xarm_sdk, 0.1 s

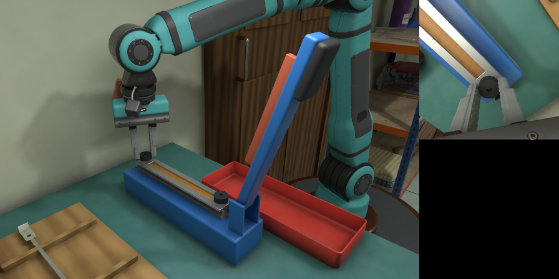R 721 -126 108, 0 0 -100, 94 -35 0, 25. Camera 990 464 442, -54 -72 -43, -80 61 0
arm.set_servo_cartesian([721.0, -126.4, 107.5, 180.0, 0.2, 69.8])
arm.set_gripper_position(192)

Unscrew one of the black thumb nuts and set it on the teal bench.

arm.set_servo_cartesian([721.2, -126.3, 107.2, 180.0, 0.1, 106.3])
arm.set_gripper_position(145)
